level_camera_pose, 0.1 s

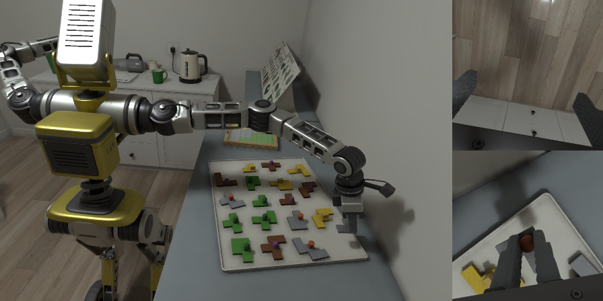R 378 561 519, 30 95 -9, -29 0 -96, 15. L -606 449 1222, 0 100 0, -100 0 9, 110. Base. Camera 644, 2 54 84, 100 -4 0
R594640380530595491471500404015 L349612556500600500400500509110 B500500500

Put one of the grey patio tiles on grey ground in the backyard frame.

R588639391529595487458500409000 L348612556
